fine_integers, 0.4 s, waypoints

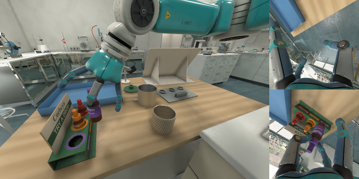R 393 -18 163, 18 50 -85, -94 34 0, 18, tips 0 -16 123, 75 0 122, 0 15 123, -75 0 122. L 438 345 195, 61 -12 -78, -78 -21 -58, 66, tips 0 40 120, 96 0 109, 0 -40 120, -95 0 110. Base. Head -24 27. Camera 160 -37 292, 81 -36 -45, -41 -91 0
39267,-1817,16287,-15214,21765,4393,1827,0,-1645,12276,7489,0,12225,0,1522,12292,-7526,0,12157,43788,34544,19490,-20619,17327,-8271,6643,0,3955,11989,9600,0,10875,0,-4028,12007,-9520,0,10952,0,0,0,-4201,4706

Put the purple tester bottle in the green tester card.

37587,4700,13011,-16015,21212,4682,332,0,-543,11756,7480,0,12232,0,-166,11402,-7490,0,12172,43771,34540,19491,-20620,17332,-8274,6631,0,3904,11946,9591,0,10883,0,-4035,12038,-9713,0,10742,14,-1,-1,-4198,4706
